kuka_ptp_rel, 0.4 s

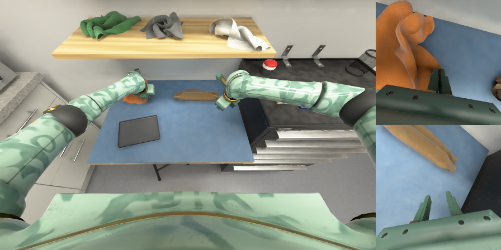R joints 79 38 -93 100 75 -82 48, 543 -170 911, 41 1 -91, 65 -70 29, 37. L joints 65 22 -70 51 63 -59 50, 682 231 837, 50 -1 -86, -1 -100 0, 4. Torso joints 359. Base. Head 0 58. Camera 127 -1 1381, 53 0 -85, 0 -100 0

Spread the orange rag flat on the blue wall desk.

L: PTP_REL {A1 -0.10, A2 0.27, A3 0.14, A4 0.18, A5 -0.03, A6 0.05, A7 0.32}
L: GRIP(6.2)
